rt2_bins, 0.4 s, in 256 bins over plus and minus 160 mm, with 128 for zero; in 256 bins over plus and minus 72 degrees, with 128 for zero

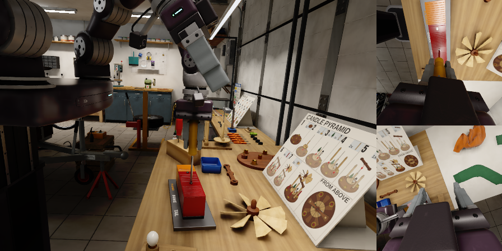R 438 -263 380, 56 -10 -82, -18 -98 0, 70. L 412 -32 200, 1 -1 -100, 99 -14 1, 27. Base. Camera 388 -634 386, 1 98 -22, 100 0 5

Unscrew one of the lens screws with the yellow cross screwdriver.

0 128 128 128 128 128 128 65 127 128 129 127 129 210 255 128 128 128
